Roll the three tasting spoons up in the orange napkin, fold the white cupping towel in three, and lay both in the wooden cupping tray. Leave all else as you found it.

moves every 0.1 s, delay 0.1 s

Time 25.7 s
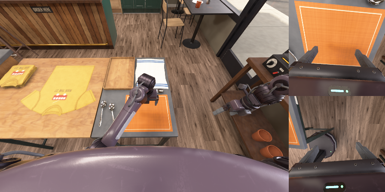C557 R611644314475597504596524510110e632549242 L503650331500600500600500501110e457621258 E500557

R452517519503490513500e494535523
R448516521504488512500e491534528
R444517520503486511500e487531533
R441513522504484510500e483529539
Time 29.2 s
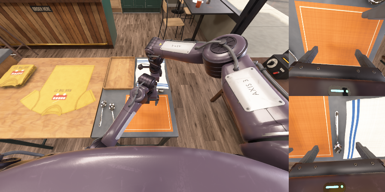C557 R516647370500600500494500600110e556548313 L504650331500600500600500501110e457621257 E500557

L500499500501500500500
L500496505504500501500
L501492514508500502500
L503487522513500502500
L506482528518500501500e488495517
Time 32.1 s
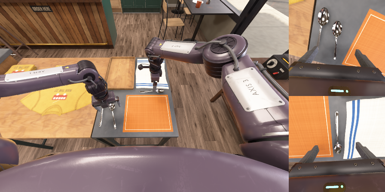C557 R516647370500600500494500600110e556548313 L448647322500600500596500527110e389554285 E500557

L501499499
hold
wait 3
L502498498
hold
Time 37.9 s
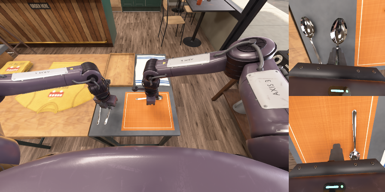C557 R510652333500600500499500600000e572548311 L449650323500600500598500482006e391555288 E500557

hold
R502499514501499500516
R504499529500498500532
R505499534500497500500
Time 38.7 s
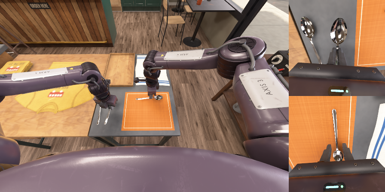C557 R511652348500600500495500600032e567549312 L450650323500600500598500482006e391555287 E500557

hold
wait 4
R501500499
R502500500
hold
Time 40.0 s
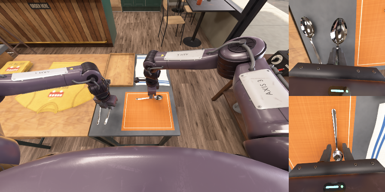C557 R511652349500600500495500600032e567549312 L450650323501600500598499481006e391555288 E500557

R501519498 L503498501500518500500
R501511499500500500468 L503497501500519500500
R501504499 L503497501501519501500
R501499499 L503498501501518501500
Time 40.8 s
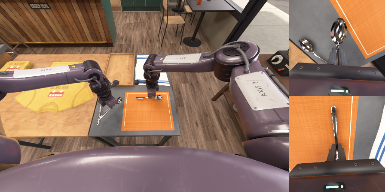C557 R511654347500600500495500600005e568548312 L451649325500600500571500429006e393552290 E500557

R495488460500502500500 L503498501500518500500
R494500453500502500500 L503498501500518500500
R494506451500502500500 L503497501501518500500
R493505455500502500500e502505501 L503497501501517500500
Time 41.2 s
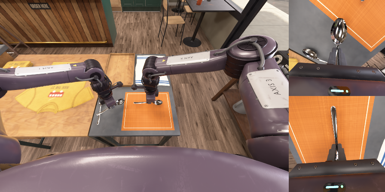C557 R509650332500600500497500600005e572548311 L452648326500600499552499414006e394551291 E500557

R496502471 L502498500500511500500
hold
L501500499
R501500500
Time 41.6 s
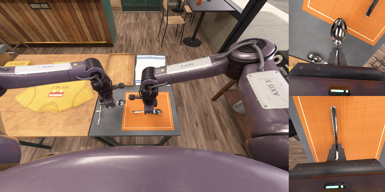C557 R507651320500600501499499600005e572549312 L453648326500600500536500407006e394551292 E500557

hold
hold
R501511499 L502499497500503500500
R501522499 L504499495500506500500
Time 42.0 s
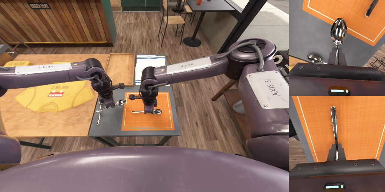C557 R507652320500600500499500600005e572550311 L453648326500600500536500407006e394551291 E500557

R501519499 L504499494500507501500
R501511499500500501522 L504499494500506501500
R501505499 L504499494500506500500
R501504499500500500500 L504499494500507500500
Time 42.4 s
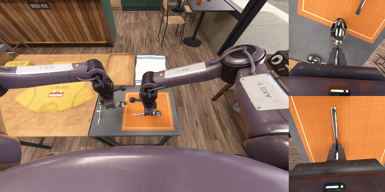C557 R507659320499600500498500600005e571553312 L454648324500600500526500404006e395551292 E500557

L504499495500507500500e502498502
L504500496500506500500e503496503
L504499495500506500500
R501497498 L504498493500507500500
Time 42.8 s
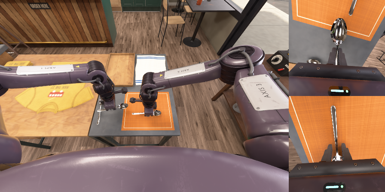C557 R507660320500600500498500600027e571554311 L456648322500600500518500402006e395550292 E500557

R501485498 L504498493500507500500
R504474499500500500503 L504499494500506500500
R520474496 L504499495500506500500
R538480491e536483490 L507500495500506500500
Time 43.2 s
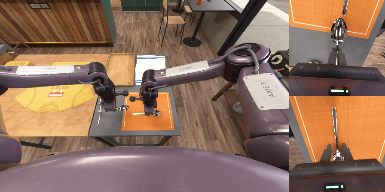C557 R507654320500600500498500600030e573551311 L457648320500600500507500400006e396550293 E500557

R546489486e541486486 L522500496
R547496480500500500505 L538500498
R547499478 L545499500
R545499478 L546500500
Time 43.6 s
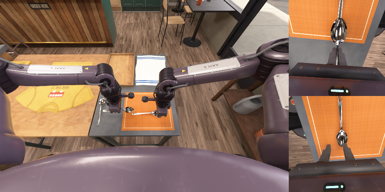C557 R526649314500600500498500600035e591546305 L466649319500600500502500400006e403551298 E500557

R545499477 L545500499
R545499477500500500504 L544500499501501499500e540503517
R545499478 L543502499
R541499479 L543503499e545500513
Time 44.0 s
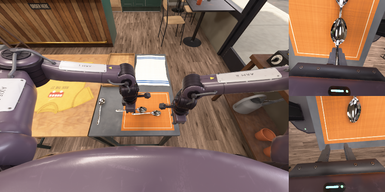C557 R545649305499600500498500600039e610545291 L486649319500600500502500400006e419553307 E500557

R524499487 L542508499e546498510
R507499495 L538512500e541503506
L522515500
L505517500
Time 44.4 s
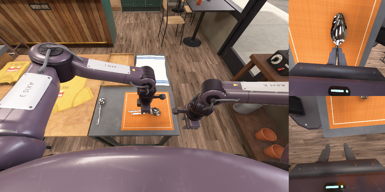C557 R556648299499600500498500600039e619545280 L505653320500600500501500400006e439554312 E500557

L498513499
L499509498500500500523
L500505498
hold
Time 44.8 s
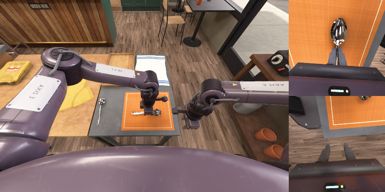C557 R557648299500600500498500600039e620545280 L507657320500600500501500400006e441556312 E500557

hold
hold
hold
L498496499
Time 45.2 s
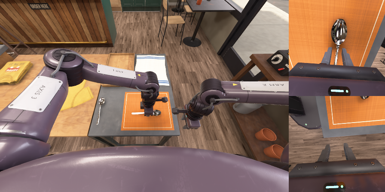C557 R557648299499600500498500600039e619545280 L506659319500600499501499400029e441557311 E500557

L499485499
L497475499500498500500
L486478499500492500500
L474485499500485500500
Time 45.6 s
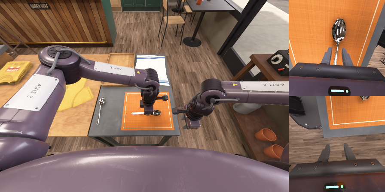C557 R557648299499600500498500600039e619545280 L505652320500600500504500400029e436553311 E500557

L468491499500482500500
L467494499500481500500e470496494
L467496499500481500500
L468497499500482500500
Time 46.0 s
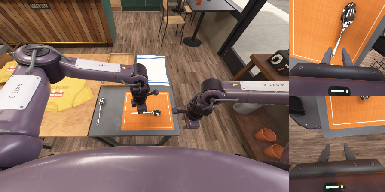C557 R557648299500600500498500600039e620545280 L494648320500600500528500404029e426552310 E500557

L468499498500482500500
L467499499500481500500
L467500500500481500500
L467500500500482500500
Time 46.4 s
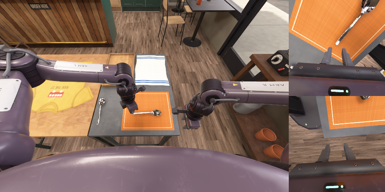C557 R557648299499600500498500600039e620545280 L479648319500600500554500416029e412552304 E500557

L467501500500482500500
L468501501500481500500e478499485
L468501503500481500500e480497485
L468501504500482500503
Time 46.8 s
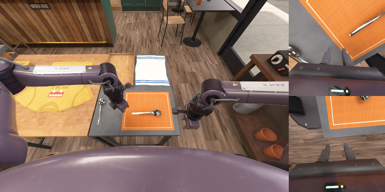C557 R557648299500600500498500600039e620545280 L464648320500600500578500438029e398552295 E500557

L468501504500482500500
L468502504500482500500
L468502505500481500500
L468502506500481501500
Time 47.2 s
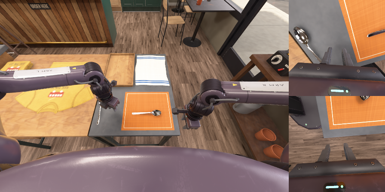C557 R557648299500600500498500600039e620545280 L451649322500600500591500459029e391553289 E500557

L469502507500482501500
L470502507500482500500
L469502506500481500500
L471502505500483500500e492499489
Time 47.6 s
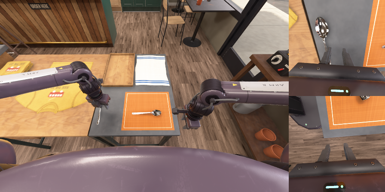C557 R557648299500600500498500600039e620545280 L437650325500600500599500487032e385553282 E500557

L483501503501490500500e497497496
L494500501e501499501
hold
L501499499500500500500
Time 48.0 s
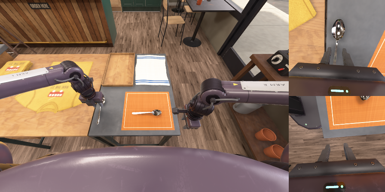C557 R557648300500600500498500600039e620545280 L429651327500600500600500503032e383552278 E500557

L501502499
L500512499
L499523498
L499522498
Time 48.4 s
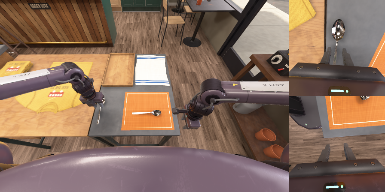C557 R557648300500600500498500600039e620545280 L429653327500600500600500504032e383553278 E500557

L500515499
L500507499
hold
hold
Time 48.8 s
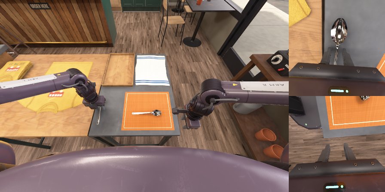C557 R557648299500600500498500600039e620545280 L429661327500600500600500503032e384556279 E500557

L501499499500500500468
hold
L500499499
hold
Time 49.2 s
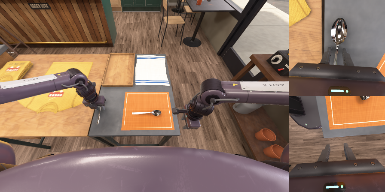C557 R557648300500600500498500600039e620545280 L429661327500600500600500504025e384556280 E500557

hold
hold
L500498499
L500489499
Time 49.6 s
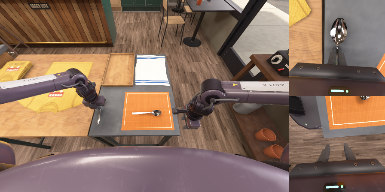C557 R557648299500600500498500600039e620545280 L429661327500600500600500503006e384556280 E500557

L502478499500501500500
L508474499500508500500
L515475498500515500500
L524484497500518500500
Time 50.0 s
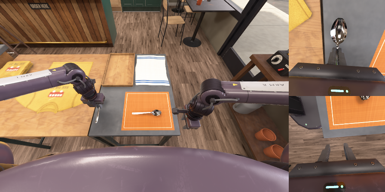C557 R557648300500600500498500600039e620545280 L431652327500600500600500495006e383554279 E500557

L531494496500519500500e515496520
L534499496500519500500
L534499496500519500500
L533500495500518500500
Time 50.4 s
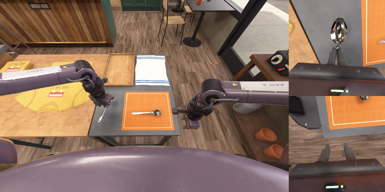C557 R557648299500600500498500600039e620545280 L446649325500600500593500463006e390552287 E500557

L533500495500518500500
L533500496500519500500
L533500496500519500500e524499520
L533500496500518500500e525499519
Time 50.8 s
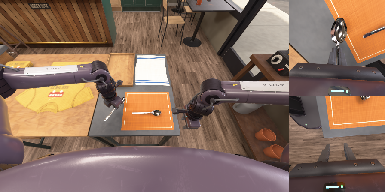C557 R557648299500600500498500600039e620545280 L459650324500600500581500441006e397553294 E500557

L533500496501518499500e525500517
L532500495500518499500
L532499496500519500500
L533500496500519500500
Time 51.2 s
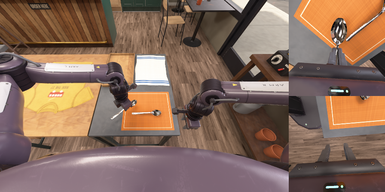C557 R557648299500600500498500600039e620545280 L476650323500600500558500418006e411553304 E500557

L533500495500518500500
L532500496501518499500
L532500496501519499500
L532500496500519500500e534496510
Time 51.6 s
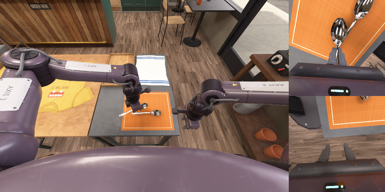C557 R557648299500600500498500600039e620545280 L488651321500600500535500406006e420554308 E500557

L532500496500518500500e534496508
L533499495500518500500
L530499495500517500500
L517500497500511499500
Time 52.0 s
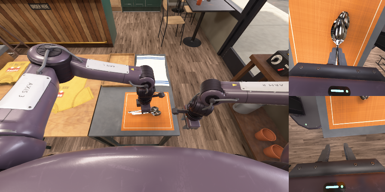C557 R557649299500600500498500600039e619545280 L503651320500600500507500400006e435553311 E500557

hold
hold
hold
hold
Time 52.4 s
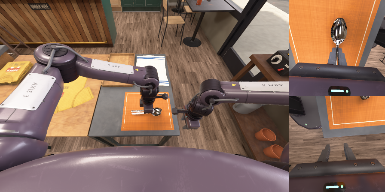C557 R557649299500600500498500600039e619546280 L506651320500600500501500400006e439553312 E500557

hold
hold
L498500499
hold
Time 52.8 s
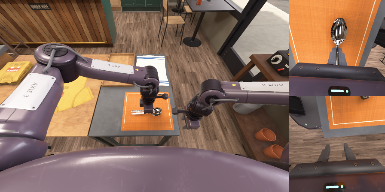C557 R557649299499600500498500600039e619546280 L506651320500600500501500400006e438553312 E500557

hold
hold
hold
L499509499
L499519498
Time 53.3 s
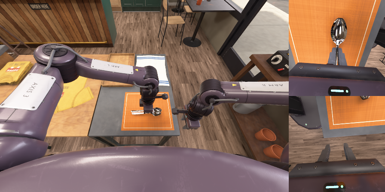C557 R557649299500600500498500600039e619546280 L506651320500600500501500400006e438553312 E500557

L499518498
L499510499501500500522
L499506498
hold
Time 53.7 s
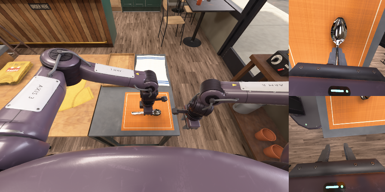C557 R557649299500600500498500600039e619546280 L506657320500600500501500400006e439557312 E500557

hold
hold
hold
L499496499
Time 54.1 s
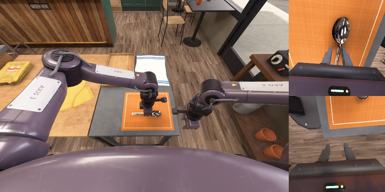C557 R557649299500600500498500600039e619545280 L506659319500600500501500400028e439557311 E500557

L499485499
R498500499 L496475498500500500503
R492502497 L480478493
R485504495 L463488485500500500506e466488496
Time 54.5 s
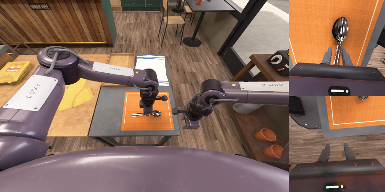C557 R556649299500600500498500600039e619546280 L505653319500600500501500400028e438555312 E500557

R481504493 L458497476
R480504493 L460502469499500500503
R482504493 L463504466
R483505494 L464506465500500501503
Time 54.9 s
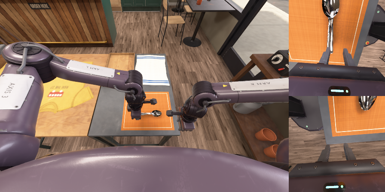C557 R550650297500600500498500600039e614547287 L489649310500600500501500400037e422551308 E500557

R482505494 L464506465
R483504494 L466504468
R489502496 L479502480
L492501493
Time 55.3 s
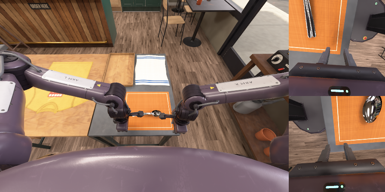C557 R542652295500600500498500600039e608549294 L474652295500600500501500400040e407552302 E500557

L500500499
hold
hold
hold
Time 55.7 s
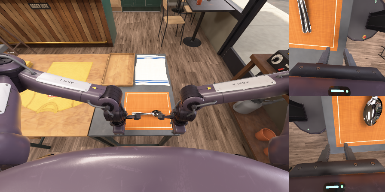C557 R541652295500600500498500600039e607549295 L472652293500600500501500400040e406553301 E500557

R499499499
R499499499
hold
hold
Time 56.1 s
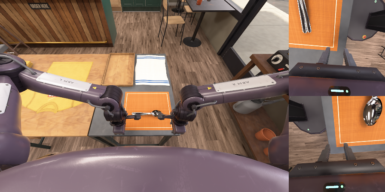C557 R541652295500600500498500600039e607549295 L472652293500600500501500400040e406553301 E500557

R499513499 L501512499e503505502
R499524499 L501524499e506513502
R500522498 L501523499e504512502
R500513499500500500490 L500514500500500499490
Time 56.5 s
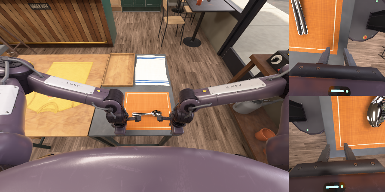C557 R541661294500600500498500600039e605554296 L472661293499600500501500400040e408557302 E500557

R499506501 L500505501
R499502503500500500481 L500502502500500500481
R500502505 L500502505
R500502506499500500474 L499502505499500500489
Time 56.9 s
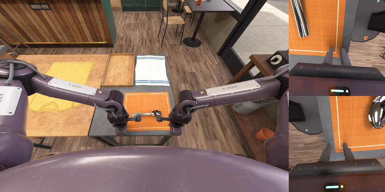C557 R541662296500600501498499600028e605555297 L473662295500600500501500400020e408558302 E500557

R501502504 L499502506
R501502503500500500495 L499502504500500500495
R500502505 L499502505500500500495
R500502505 L499502504
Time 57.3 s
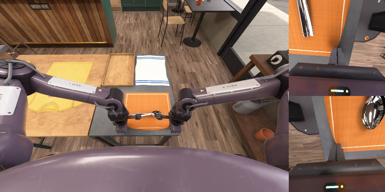C557 R541662299500600501498499600002e604554297 L472662298500600500501500400002e407557302 E500557

hold
hold
hold
R501501500 L499500501
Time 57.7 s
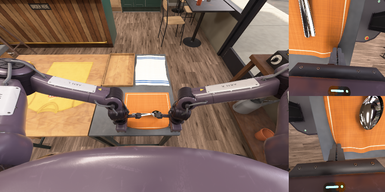C557 R541662300500600500498500600001e604554297 L472662298500600500501500400002e407557302 E500557

R501495501 L499494501
R500489501 L500489501
R500490500 L500490500
hold
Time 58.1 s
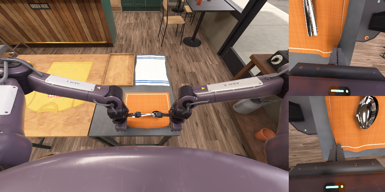C557 R541659300500600500498500600002e605553296 L472659299500600500501500400002e407556301 E500557

hold
hold
hold
hold
R499485505 L500485505
